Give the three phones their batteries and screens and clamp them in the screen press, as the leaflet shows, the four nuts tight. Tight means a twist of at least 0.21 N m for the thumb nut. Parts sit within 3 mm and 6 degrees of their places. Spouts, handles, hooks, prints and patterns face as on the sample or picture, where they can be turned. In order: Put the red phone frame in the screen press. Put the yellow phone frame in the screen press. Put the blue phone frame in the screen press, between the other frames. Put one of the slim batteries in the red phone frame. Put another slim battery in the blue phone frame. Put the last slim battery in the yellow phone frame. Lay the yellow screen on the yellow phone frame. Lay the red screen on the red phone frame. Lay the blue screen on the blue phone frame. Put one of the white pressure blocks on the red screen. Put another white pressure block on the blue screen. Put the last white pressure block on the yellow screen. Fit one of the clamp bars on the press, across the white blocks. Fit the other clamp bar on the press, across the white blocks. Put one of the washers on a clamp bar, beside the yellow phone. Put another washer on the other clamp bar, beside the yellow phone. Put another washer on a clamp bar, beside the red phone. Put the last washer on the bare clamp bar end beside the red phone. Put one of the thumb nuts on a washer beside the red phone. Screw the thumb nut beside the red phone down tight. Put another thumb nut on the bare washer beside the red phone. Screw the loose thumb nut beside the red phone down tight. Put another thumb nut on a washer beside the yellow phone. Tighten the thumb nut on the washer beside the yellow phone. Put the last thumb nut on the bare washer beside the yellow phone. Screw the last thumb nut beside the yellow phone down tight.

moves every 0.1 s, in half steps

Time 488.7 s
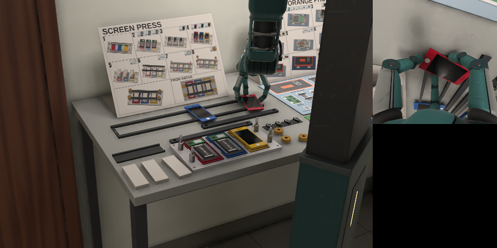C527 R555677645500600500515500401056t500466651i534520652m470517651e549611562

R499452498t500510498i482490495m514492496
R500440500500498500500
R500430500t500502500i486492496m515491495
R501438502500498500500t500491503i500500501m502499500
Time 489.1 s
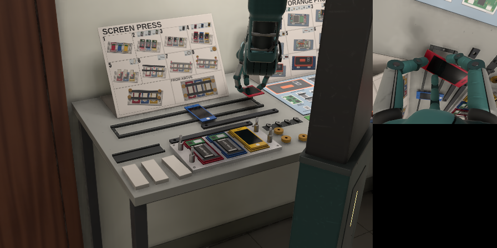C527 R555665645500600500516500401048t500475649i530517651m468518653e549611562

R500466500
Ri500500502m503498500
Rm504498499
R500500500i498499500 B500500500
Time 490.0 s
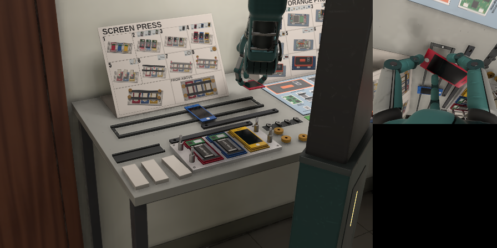C527 R555660645500600500517500401056t500466652i532518653m468518653e549611562

R490490498500492500500
R483500496500484500500
R478518494500480500500i495497498
R476542495500478500500m506496498
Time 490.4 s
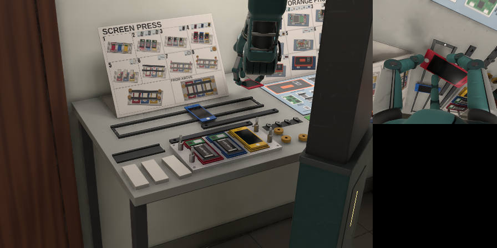C527 R552660644500600500527500404055t500466652i532518653m468518653e549611562

R478558494500480500500
R486560497500488500500i494497499m507496498
R493550499500494500500
R498534501m508495498
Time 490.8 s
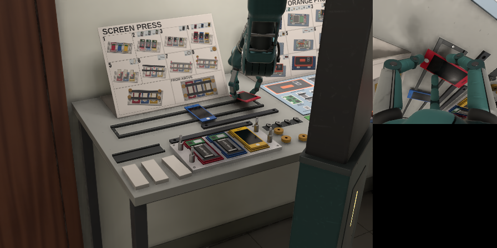C527 R549672643500600500536500407055t500466652i531518652m468518653e548612561

R500518500
Ri494496499
Rm509495497
hold
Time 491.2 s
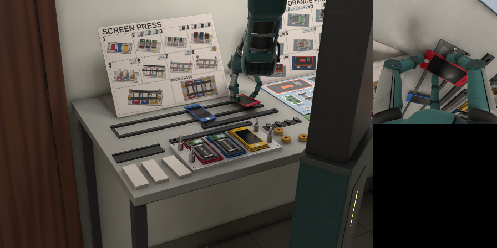C527 R549675644500600500536500407055t500466652i532518653m468518653e548612562

Ri493496498
Ri492496498m509495497
Rm510494497
Ri492495498
hold
R500504500
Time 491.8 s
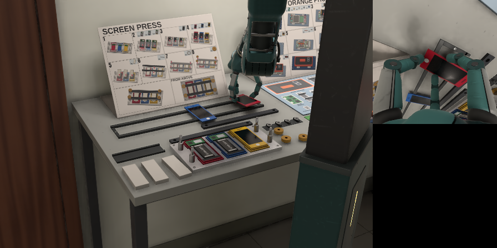C527 R549674643500600500536500407055t500466652i532518653m468518653e548612562

R500510500i491495497
R500516500m511494497
R500514500i490494497
R501514497
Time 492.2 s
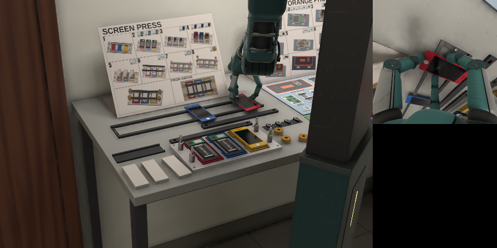C527 R549676644500600500536500407056t500465652i532518653m468518652e548611562

Rm512493497
hold
Ri489494497
hold
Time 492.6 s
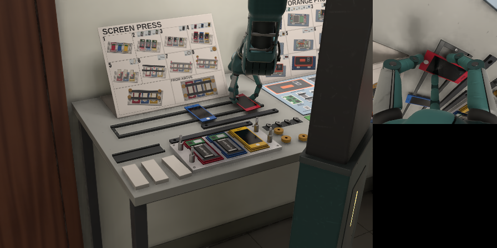C527 R549676644499600500536500407056t500465652i532518653m469518652e548611562

Rt500494500i494496497m507496498
Rt500487500i500500498m501499499
Rt500486500i501501498m499500499
Rt500493500i502501499m498501500
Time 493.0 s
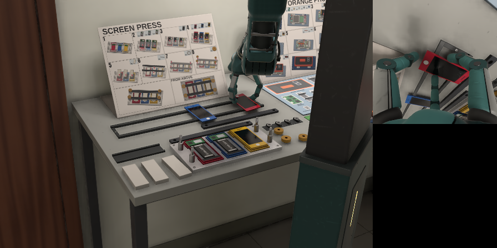C527 R549677644499600500536500407066t500452652i533519651m468518651e548611562

Rt500499500i503502500m496502501
Rt500502500i504502500m495503501
Ri505503501m493504502
Ri505503501m493504502
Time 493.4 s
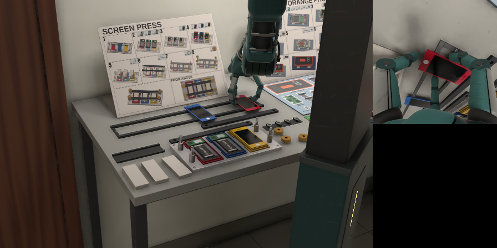C527 R549678643500600500536500407072t500453652i538522652m463521652e548612562

R499500503
R500492500502500499500
R500486500
R499478498
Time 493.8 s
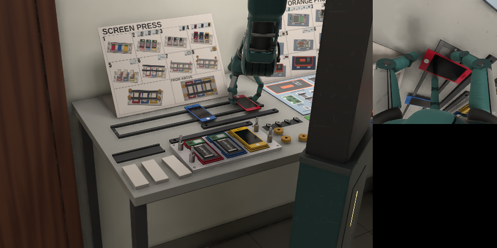C527 R549676643500600500536500407076t500453652i540523652m460523653e548612561

R500474500
R500480500
R500490500
hold
